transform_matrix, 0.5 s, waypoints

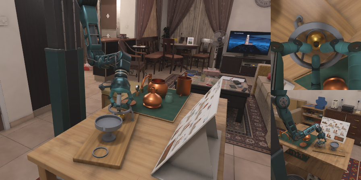R 438 -181 76, -1 -1 -100, -42 91 -1, 19, tips 0 -17 137, 16 9 137, -16 9 137. Base. Camera 859 -862 453, -42 84 -33, 89 46 4
matrix: -0.908 -0.419 -0.009 0.438 -0.419 0.908 -0.011 -0.181 0.013 -0.007 -1.000 0.076; gripper: 0.019; thumb: 0.000 -0.017 0.137; index: 0.016 0.009 0.137; middle: -0.016 0.009 0.137
base: 0.000 0.000 0.000

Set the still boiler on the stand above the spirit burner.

matrix: -0.908 -0.419 -0.009 0.438 -0.419 0.908 -0.011 -0.181 0.013 -0.006 -1.000 0.132; gripper: 0.014; thumb: 0.000 -0.015 0.136; index: 0.014 0.008 0.137; middle: -0.014 0.008 0.137
